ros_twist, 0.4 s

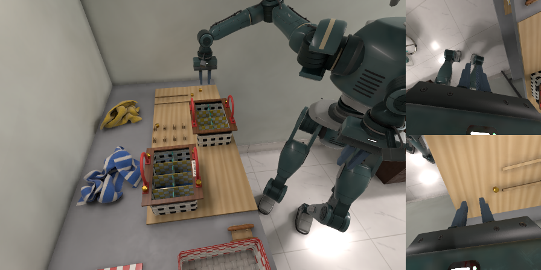R 10 -661 94, 0 1 -100, 61 -79 -1, 28. L 338 -53 204, 0 0 -100, -2 -100 0, 14. Base. Camera 786 -228 614, -60 -35 -72, -50 87 0

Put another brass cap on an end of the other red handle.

right_twist: {linear: {x: -0.053, y: -0.086, z: -0.104}, angular: {x: 0.00, y: 0.00, z: 0.00}}
right_gripper: {position: 0.028}
left_twist: {linear: {x: 0.000, y: 0.000, z: 0.000}, angular: {x: 0.00, y: 0.00, z: 0.00}}
left_gripper: {position: 0.014}
cmd_vel: {linear: {x: 0.000, y: 0.000}, angular: {z: 0.000}}
